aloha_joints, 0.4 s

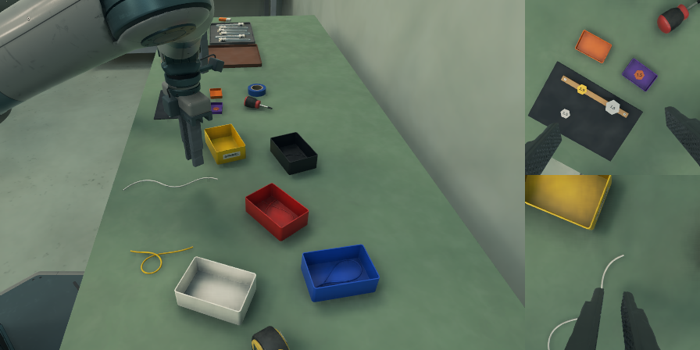R joints -42 128 31 129 102 -61 69, 459 -332 83, 0 -1 -100, -16 -99 1, 22. L joints 97 7 -87 68 -85 97 -119, 691 -15 151, 0 0 -100, 0 -100 0, 128. Torso joints 620. Camera 67 -934 587, 56 55 -62, 70 -71 1
[1.698, 0.127, -1.514, 1.179, -1.484, 1.686, -2.080, 1.00, -0.726, 2.234, 0.548, 2.259, 1.776, -1.060, 1.207, 0.18, 0.620]

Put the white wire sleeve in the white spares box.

[1.698, 0.128, -1.514, 1.181, -1.483, 1.686, -2.079, 1.00, -0.796, 2.272, 0.551, 2.275, 1.718, -0.991, 1.246, 0.18, 0.620]
